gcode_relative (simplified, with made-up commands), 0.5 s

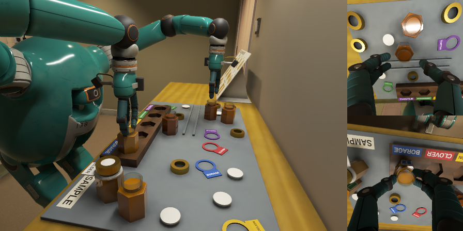R 405 -175 101, -1 0 -100, -26 96 0, 29, tips 0 -24 145, 12 23 147, -12 23 146. L 586 197 123, 0 0 -100, 0 -100 0, 59, tips 0 38 146, 12 -37 146, -12 -37 146. Base. Camera 664 -628 330, -26 90 -36, 96 29 2

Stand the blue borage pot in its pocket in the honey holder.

T1 G91 G1 X0.0 Y0.0 Z-5.3 A0.0 B0.0 C0.0 S14.3
T2 G91 G1 X0.0 Y0.0 Z0.0 A0.0 B0.0 C0.0 S58.8
